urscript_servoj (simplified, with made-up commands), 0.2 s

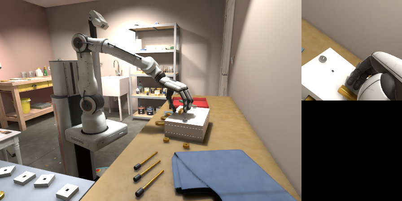R joints -21 -9 123 -22 24 15, 572 192 112, 16 4 -99, 96 22 16, 45, tips 21 31 175, 30 98 178, 5 97 178, -18 98 173, -39 101 155. Torso joints 375. Base. Camera 931 -649 385, -54 81 -24, 84 55 -2
servoj([-0.3616, -0.1603, 2.1536, -0.3863, 0.4157, 0.2567])
rq_move(171)
set_thumb([0.021, 0.031, 0.175])
set_index([0.030, 0.098, 0.178])
set_middle([0.005, 0.097, 0.178])
set_ring([-0.018, 0.098, 0.173])
set_little([-0.039, 0.101, 0.155])
set_torso([0.375])
set_base([0.000, 0.000, 0.0000])

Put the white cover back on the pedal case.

servoj([-0.3602, -0.1722, 2.1334, -0.3730, 0.4505, 0.2219])
rq_move(164)
set_thumb([0.020, 0.027, 0.177])
set_index([0.030, 0.097, 0.178])
set_middle([0.006, 0.097, 0.177])
set_little([-0.040, 0.101, 0.155])
set_base([0.000, 0.000, 0.0001])
